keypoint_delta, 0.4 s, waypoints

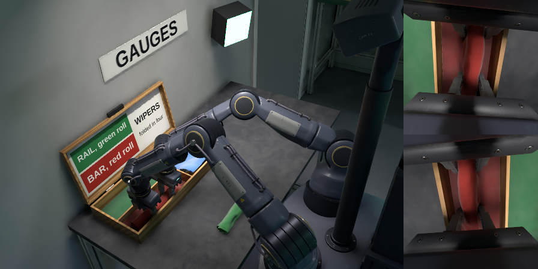R -200 1042 971, -7 99 -10, -82 0 58, 36. L -255 1041 895, 7 99 10, 82 0 -58, 32. Base. Camera 1068, -4 62 79, 100 7 0

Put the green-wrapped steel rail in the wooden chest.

R496430503516500489486500510 L497429502519501487479501514
